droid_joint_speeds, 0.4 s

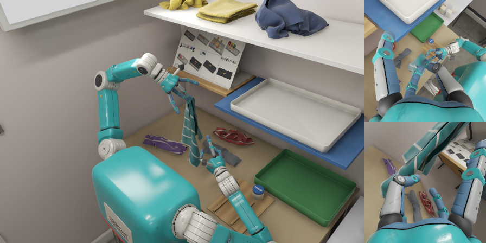R joints 37 38 -33 142 -142 32 -68, 370 -6 243, 37 92 11, 93 -37 2, 30, tips 0 -22 123, 97 0 108, 0 22 123, -92 0 112. L joints 142 72 -74 104 -52 70 -14, 357 81 494, 42 -58 -69, -16 -80 58, 0, tips 0 1 124, 76 0 122, 0 -9 125, -75 0 122. Torso joints 304. Base. Camera -340 -722 1153, 51 62 -59, 73 -68 -8

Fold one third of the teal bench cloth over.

[0.09, 0.13, -0.11, 0.00, -0.19, -0.10, 0.26, 0.76, 0.000, 0.000, 0.000, 0.000, 0.000, 0.000, 0.000, 0.000, 0.000, 0.006, 0.000, 0.005, 0.00, 0.01, 0.00, 0.01, 0.00, 0.00, 0.00, 1.00, 0.000, 0.000, 0.000, 0.000, 0.000, 0.000, 0.000, 0.000, 0.000, 0.000, 0.000, 0.000, 0.001, 0.000, 0.000, 0.000]
